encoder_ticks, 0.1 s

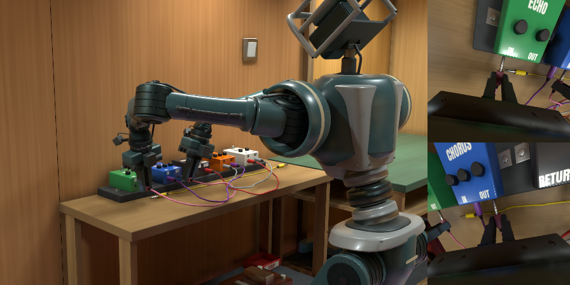R joints 93 1 -103 68 -82 61 -113, 519 109 49, 11 29 -95, 0 -96 -29, 12. L joints 104 53 -117 90 -75 64 -147, 520 279 51, 10 -18 -98, 0 -98 18, 12. Torso joints 366. Base. Camera -710 1244 465, 69 -70 -18, -71 -70 1
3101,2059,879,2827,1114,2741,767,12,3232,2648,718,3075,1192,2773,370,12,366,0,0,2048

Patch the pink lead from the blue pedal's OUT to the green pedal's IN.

3095,2050,883,2798,1119,2745,747,0,3225,2637,723,3054,1198,2773,359,0,366,0,0,2048
